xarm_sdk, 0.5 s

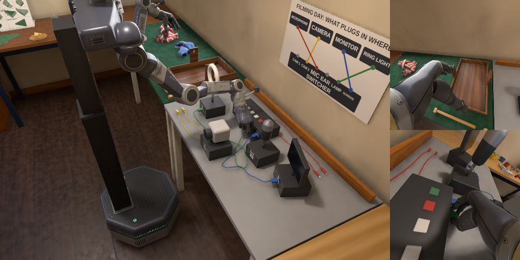R 601 -308 42, 20 -5 -98, -23 -97 0, 10, tips 12 35 123, 24 61 127, 3 60 125, -10 43 56, -22 42 51. L 440 330 361, 24 -34 -91, -82 -57 0, 96, tips 15 12 123, 21 -106 124, 4 -106 125, -13 -107 122, -28 -104 102. Base. Camera -92 -1187 1011, 30 68 -67, 91 -41 -1
right.set_servo_cartesian([601.1, -307.7, 41.9, 179.8, -12.0, -13.0])
right.set_gripper_position(90)
right.move_thumb(11.6, 35.1, 123.5)
right.move_index(24.1, 61.0, 127.2)
right.move_middle(2.8, 59.7, 125.2)
right.move_ring(-10.0, 43.4, 55.7)
right.move_little(-21.9, 41.7, 50.8)
left.set_servo_cartesian([440.4, 330.5, 361.4, -179.7, -25.0, -55.3])
left.set_gripper_position(850)
left.move_thumb(15.0, 12.0, 123.1)
left.move_index(21.1, -105.7, 124.2)
left.move_middle(4.0, -106.2, 125.3)
left.move_ring(-12.5, -106.9, 121.5)
left.move_little(-28.1, -104.4, 102.2)
base.move(0.0, 0.0, 0.0)

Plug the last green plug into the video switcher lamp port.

right.set_servo_cartesian([598.9, -307.9, 41.1, 179.8, -12.0, -12.9])
right.set_gripper_position(2)
right.move_thumb(19.9, 73.7, 103.5)
right.move_index(19.1, 34.1, 115.5)
right.move_middle(5.0, 39.4, 114.6)
right.move_ring(-10.3, 42.8, 55.7)
right.move_little(-21.5, 41.7, 50.7)
left.set_servo_cartesian([441.7, 330.8, 360.8, -179.7, -25.0, -55.3])
base.move(-0.1, 0.0, 0.0)
